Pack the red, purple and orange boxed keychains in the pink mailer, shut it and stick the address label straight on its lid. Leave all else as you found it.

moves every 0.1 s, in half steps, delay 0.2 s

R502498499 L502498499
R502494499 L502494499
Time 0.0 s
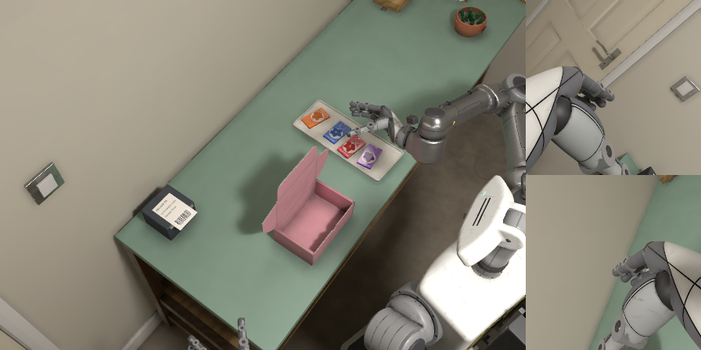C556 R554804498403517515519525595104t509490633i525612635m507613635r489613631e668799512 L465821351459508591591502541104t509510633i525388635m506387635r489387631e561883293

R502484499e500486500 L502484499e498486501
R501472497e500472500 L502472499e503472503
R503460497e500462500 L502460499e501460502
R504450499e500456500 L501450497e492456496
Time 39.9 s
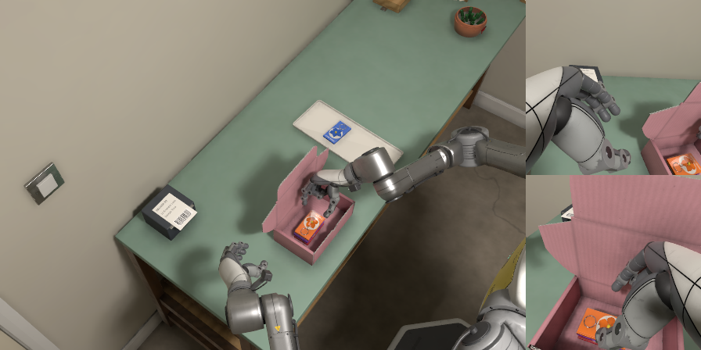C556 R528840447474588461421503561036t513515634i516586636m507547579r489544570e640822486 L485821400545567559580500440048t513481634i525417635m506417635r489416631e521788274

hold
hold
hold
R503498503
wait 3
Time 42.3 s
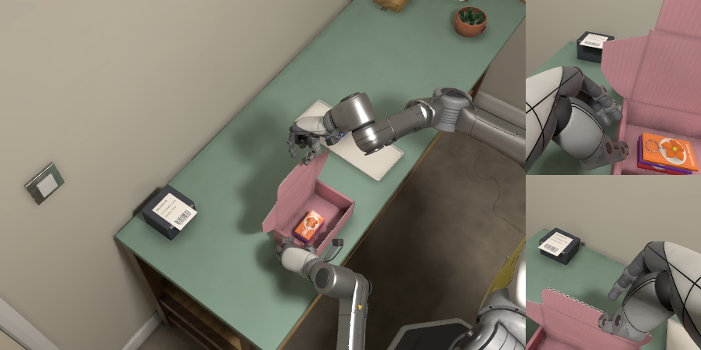C556 R516800462485597479421501561013t515530635i516571636m507547580r489543571e618789492 L515850422514574565598500479029t515472634i525427635m506427635r489426631e543838299

R501514497t501507500i500494500 L502506499
R500524494 L502512499
R500526494499500498500t501506500i501494500e499508496 L502514499
R500524494t501505500i501494500 L500514500
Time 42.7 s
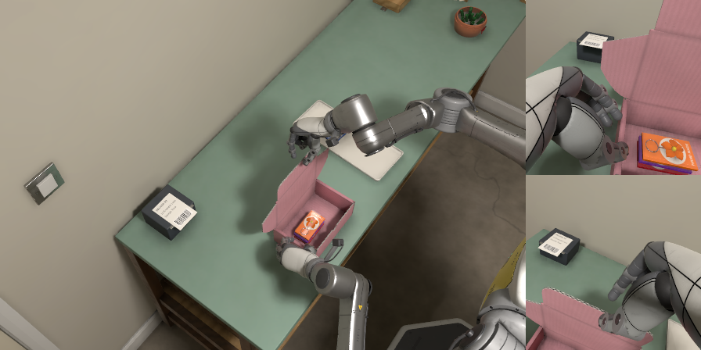C556 R516801462485597479421500561008t516533635i516568636m507547580r489543571e618790492 L516850422514574565598500479030t515472634i525426635m506427635r489426631e543838299

R500520494t501505500i501494500 L502508499500502500500
R499518496t501505500i501494500
R499510498t501505500i501494500
R503504497501500502500t500502499i500497499 L500504500t500501501
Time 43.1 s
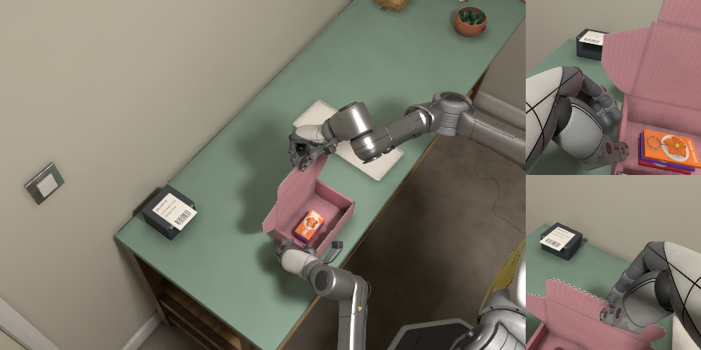C556 R516807461485597479421501561000t517540635i517561636m507547580r489543571e618793491 L516853422515574565598500478029t515472634i525426635m506427635r489426631e544839298

R512500492508500510500t501512495i502487494m500500498r500500498
R522502484515500518500t503524489i504477489m500500496r500500497 Lt500501501
R527504480516500522500t504532485i506471484r500500497
R529504479517500524500t504530486m500500497r500500497
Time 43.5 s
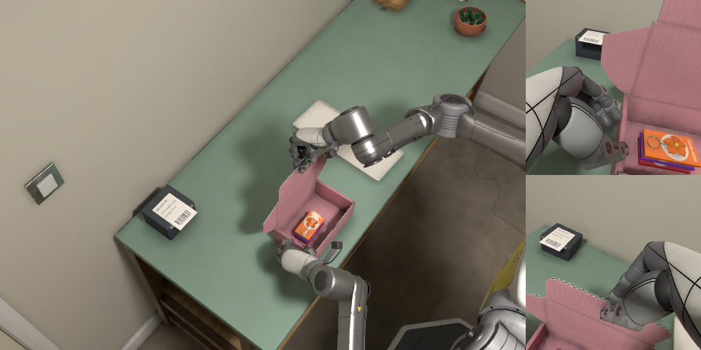C556 R516808460482597481421497561000t517542635i518557636m507547580r489543571e620795491 L515853422515574565598500478029t515472634i525426635m506427635r489426631e544839298

R529506479519500525500t503529486m500500497r500500497
R527508480519500525500t503529486m500500497r500500497
R526512483520500527500t503529486m500500497r500500497e531534498
R524514483520500527500t503528486m500500497r500501497 Lt500502500
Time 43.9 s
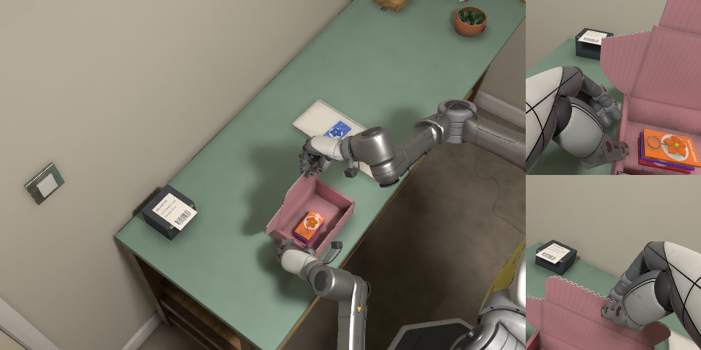C556 R522809456463593496424472559000t518544634i518557635m507547575r489544566e627804491 L515853422515574565598500478029t515472634i525426635m506427635r489426631e544839298

R522518484520500527500t503528487m500500497r500501497
R519520487520500527500t503527487i506470484m500500497r500501497
R514522491520500527500t502527488m500500497r500501498
R511526494522500526500t502526488m500501498e531536491
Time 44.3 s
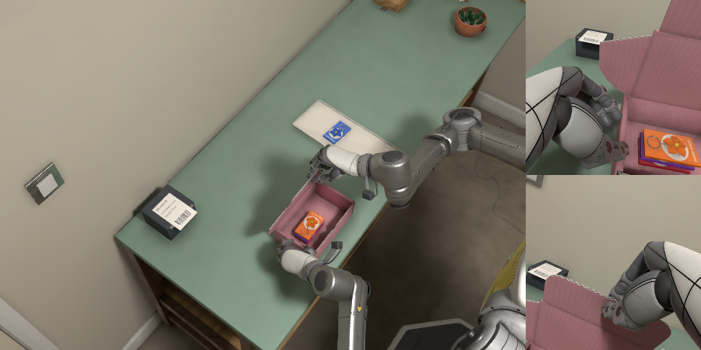C556 R526811453444582510433448552000t518545633i518558636m507547571r489545563e634813490 L515853422515574565598500478029t515472634i525426635m506427635r489426631e544838299

R507528495522500526500t502526488m500501498r500502499e529532492
R504530499522500526500t503526487e528532490
R499534503522500526500t502525487e528530488 Lt499503501
R495536504522500526500t502525488e523528488
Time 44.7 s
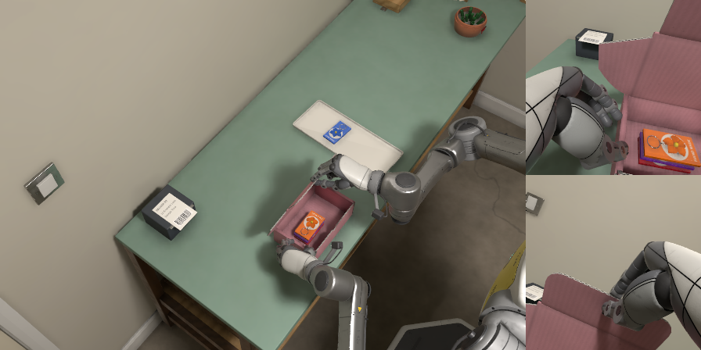C556 R528813451428566523446427542000t518548633i518560636m507548568r489546561e640820488 L516853422515574565598500478029t515471634i525426635m506427635r489426631e544839299

R494536506522500528500t502524488e519524489
R494534506520500527500t502524488e511518490 Lt499504500
R495524504512500515500t502525488
Rt503525487
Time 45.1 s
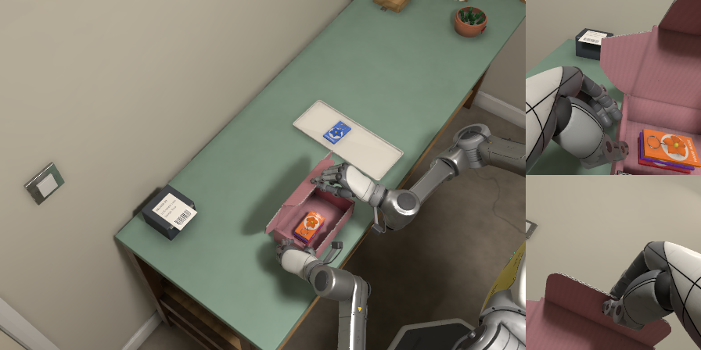C556 R528816451417547531462413530000t518548632i518560636m507548568r489547560e644824486 L516853422515574565598500478029t515472634i525426635m506427635r489426631e544839299

Rt503526487
Rt503526487
R499506503t502520491i504475489
R500512500t500507497i501491497
R504520499t500499500i499500500 Lt499503501
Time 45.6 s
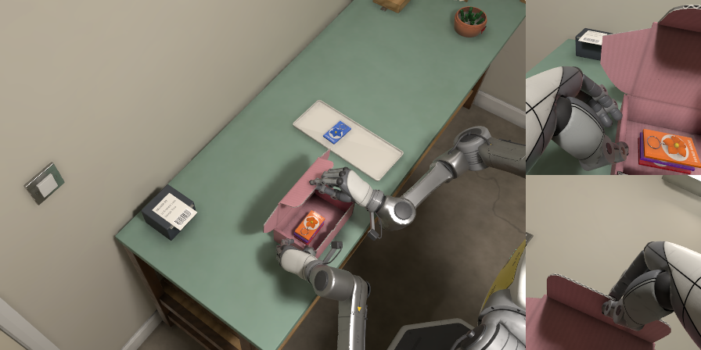C556 R527818452414539533468408525000t518547633i518560636m507548568r489547560e645825485 L515853422515574565598500478030t515472634i525426635m506427635r489426631e544839299

R506526498i499500500
R504530499t500499500i500500499
R502530499t500498500i501498499
R503532501t500497500i501499499
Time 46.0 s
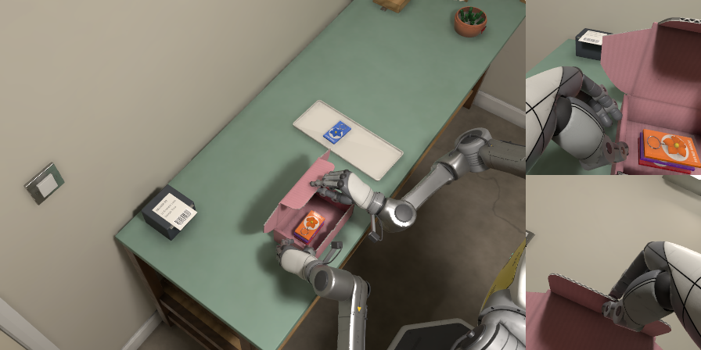C556 R528822451414539533468409525000t518546633i517565637m507548568r489547560e646827484 L515853422515574565598500478030t515472634i525426635m506427635r489426631e544839299

R501532502t499492500i500502498m500499503r500499503
R499530503t498488501i499504497m500499505r500497506e499500498
R497528503t497486501i499506497m500499508r500497507e498498501
R498526505t498488501i500506497m500499507r500498507e499502498
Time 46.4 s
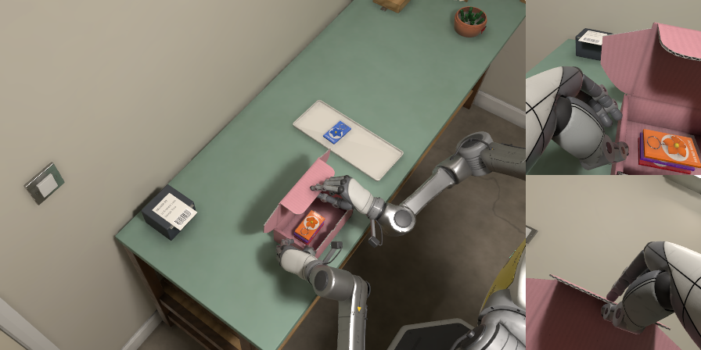C556 R528828450414539533468409525002t517541633i517570636m507548569r489546562e647829483 L515853422515574565598500478030t515472634i525426635m506427635r489426631e544839299

R496524506i500503498m500501504e501504497
R496520506i500499499m500500504r500500503e499504498
R496514506i500495500e499502498
R499508504i500492500m500500503r500500501
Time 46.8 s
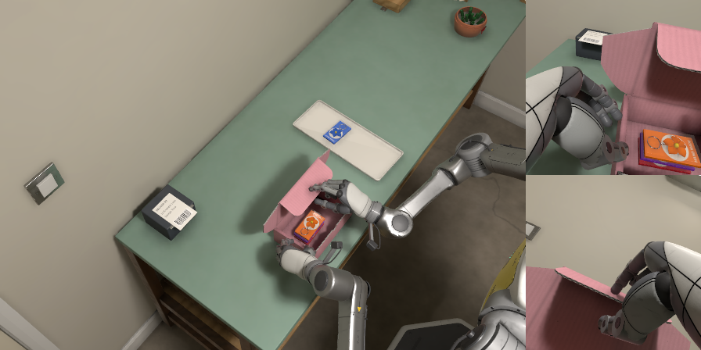C556 R528832451414539533468409525020t515528634i516581634m507547577r489543570e647829482 L515853422515574565598500478030t515472634i525426635m506427635r489426631e544839299

R514494493500500500500i500490500
R533482480499500498500i500489500
R548476479495498498500i501490500
R555474487490496495500i501492500e535498515 L501502497
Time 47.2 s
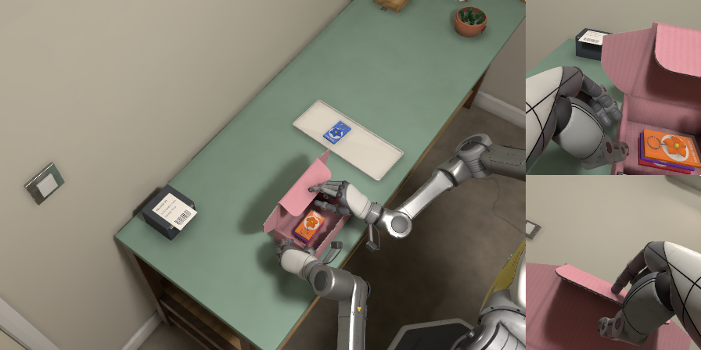C556 R530832449414539533468408525020t515527634i516579635m507547580r489543571e649830482 L515853422515574565598500478030t515472634i525426635m506427635r489426631e544839299

R551478512482494491500e544484529 L493482486e483484487
R543486538475492488500e554470540 L480458473501504502500
R538488548471490485500e561458547 L466444463505516502500t500499500
R537490551471490485500i500499500e563452546 L457446456508526504500t500498500
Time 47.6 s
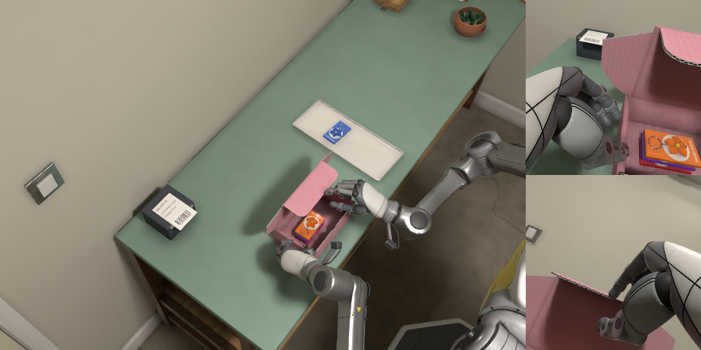C556 R540828449415547525462413533017t515527634i517571635m507547580r489543571e659827488 L514850420515574565597500478032t514475635i525426635m506427635r489426631e541835295

R537490551471490485500e562446544 L455448454510532505500
R535490553471490485500i499501500e561442542 L453448457512534504500
R532492555469490485500e559436541 L450446465511536502500
R527490559469490485500i499502500e553430537 L445444477510534503500
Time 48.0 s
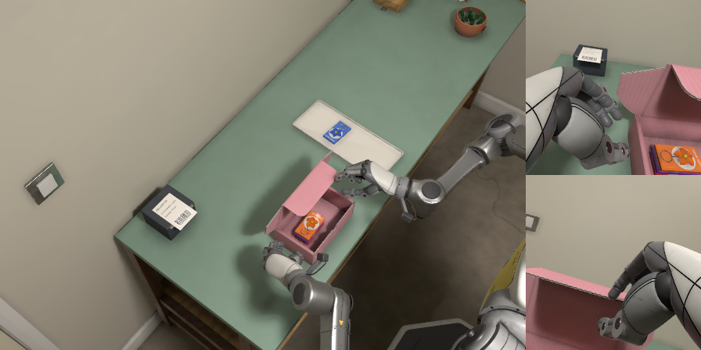C556 R547827458420559509451426545016t515527634i517571635m507547580r489543571e670819495 L506840413524572565592504462031t515473635i525426635m506427635r489426631e533821284

R519488561471490485500i500503500e547428532 L439442506510530503500t500499499
R513488561472490486500e540426529 L436446535510524503500
R508488565470490487500 L446462552505514502500
R503490569471490485500 L463484553503508501500
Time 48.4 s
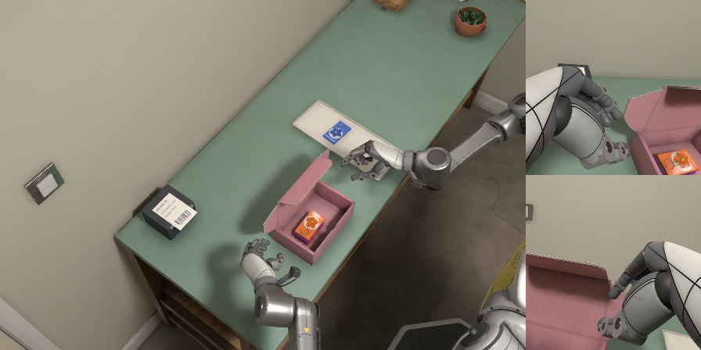C556 R553825471428568486438446557018t515527634i516574635m507547580r489543571e684800505 L493827410541567563578510438030t515472634i525426635m506427635r489426631e518789280

R499488570471490485500 L484494533
R496486567471490485500 L497496510
R493488564471490485500
R485492560471490485500
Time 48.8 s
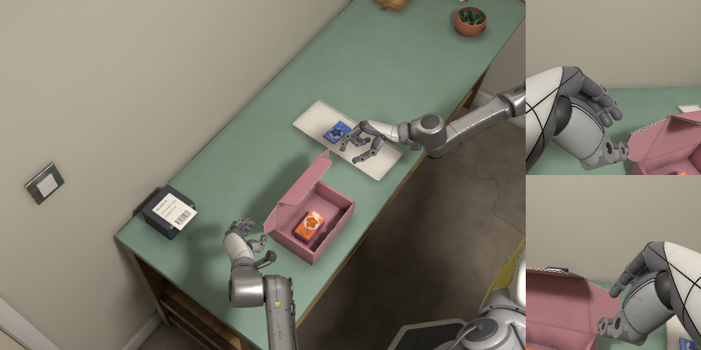C556 R553824484437570467429465561018t515527634i516575635m507547580r489543571e687788508 L487824419544565561574512434029t515472634i525426635m506427635r489426631e513785288

R468504543475492488500
R458514525482494489500
R469512509491498493500
hold
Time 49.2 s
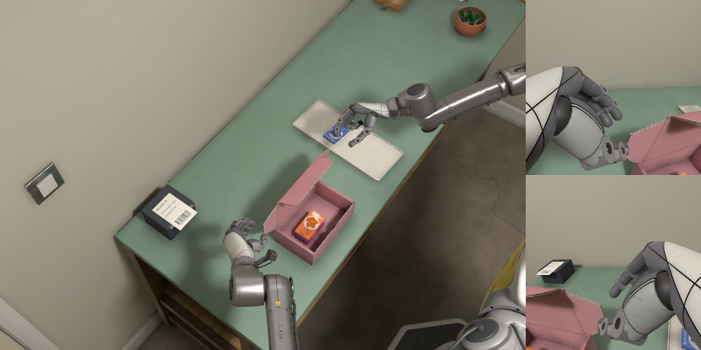C556 R550823495447566447422486561018t515527634i516575635m507547580r489543571e682775512 L487824419544566561574512434030t515472634i525426635m506427635r489426631e513785288

hold
hold
R502498499500500500500
hold
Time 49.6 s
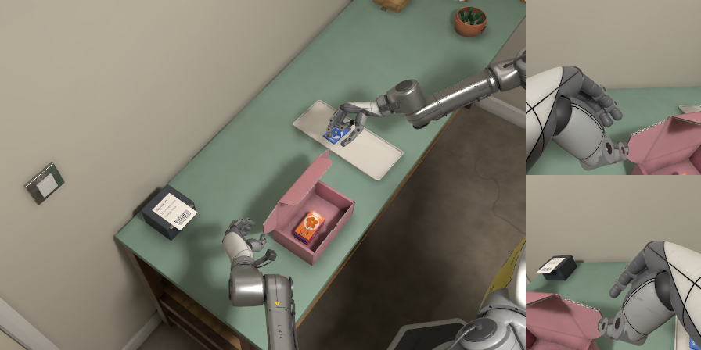C556 R546824497450566444421492561018t515527634i516575635m507547580r489543571e676772512 L486824419544566562574512434030t515472634i525426635m506427635r489426631e513785288

L500502500
hold
hold
hold
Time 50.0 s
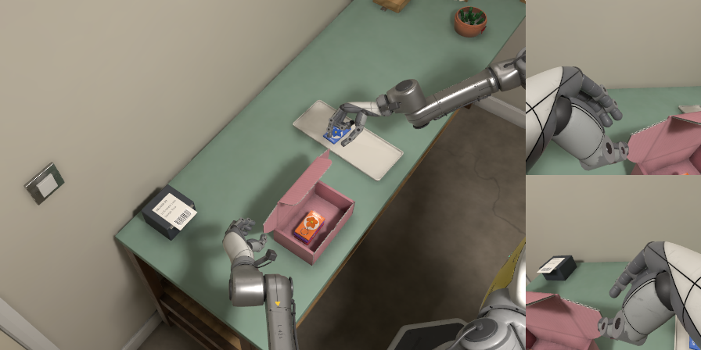C556 R545824497450566443421492561018t515527634i516575635m507547580r489543571e676772512 L486825419544566562574512434030t515472634i525426635m506427635r489426631e513785288

hold
R490512491497500497500t500502500i500499500 L507512514497500497500i500502500m500501500r500502500
R478524480495500493500t501505500i500496500 L514524529496500495500t501496500i500505500m500504500r500505500
R475528477496500495500 L516528535496500495500i500505500r500505500
R477526476499500496500t501504500i500496500 L517526530497500497500i500505500m500504500r500505500
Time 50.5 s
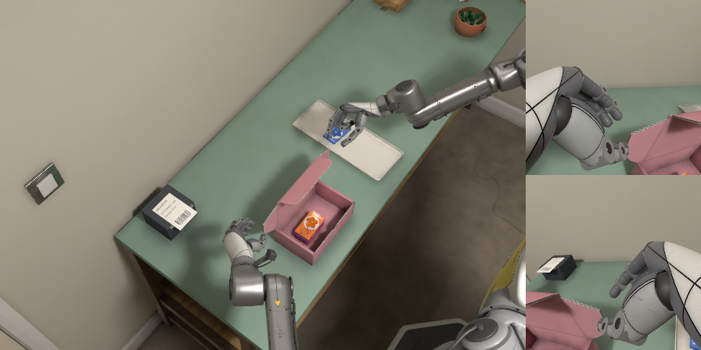C556 R544826495451565442421494561017t515528634i516574635m507547580r489543571e673772512 L487826421545566561575510434029t515472634i525427635m506427635r489427631e513788291

R481524475499502498500t500503500i500496500 L522524526t500497501i500505500m500504501r500505500
R485520476t500503500i500496500 L522522520i500505500m500504501r500505500
R492514484500502500500t500503500i500496500 L514514510500498500500t501497500i500505500m500505500r500505500
R501504491500506500500t500503500i500496500 L509504501500494500500t501494500i500506500m500506500r500505500
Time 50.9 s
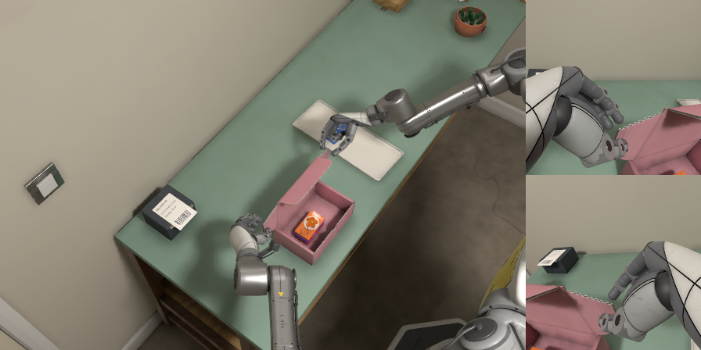C556 R539832490452566441421497561009t516533634i517569635m507547580r489543571e667778512 L491833428546566559575507434018t516468634i525434636m506432636r489434631e513795297

R509500490500518500500t500503500i500496500e507526495 L515500495502482499500i500506500m500506500r500505500
R514500487500530500500t501503500i501495500e516542492 L522500490502470499500t501495500i500506500m500506500r500505500
R516498484499536503500t501503500i501495500e518550490 L523498488502464499500t501495500i500501500m500506500r500505500
R516498484499536503500t501503500i501495500e509548489 L522498490504462499500t501495500m500505499r500504500
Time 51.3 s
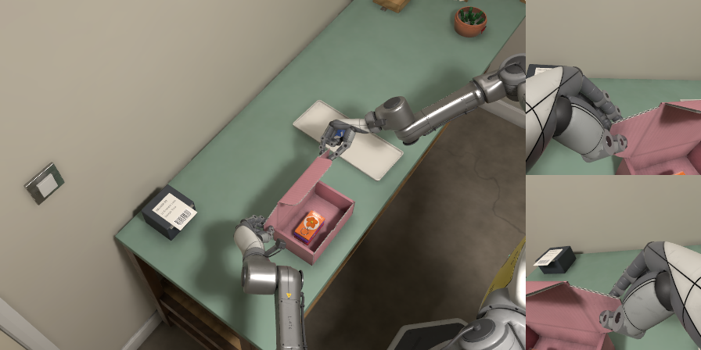C556 R539834488447566446427497568003t516537634i517564635m507547580r489543571e670783511 L493834428541566563581507441006t516462635i525440636m506439636r489440631e519807295

R511500483498536501500t500503500i500495500 L523502492504462499500t500497500m500501499
R509502482498534501500t500503500i500495500 L523502494504464499500t501489496i499508497m500504497r500505500
R508502480500534500500t500503501i500495500 L524502496501464497500t502478490i497515494m500508495
R507498478500534500500t500504500i500500499 L525502498501462497500t503470485i496518492m499512494r500506497
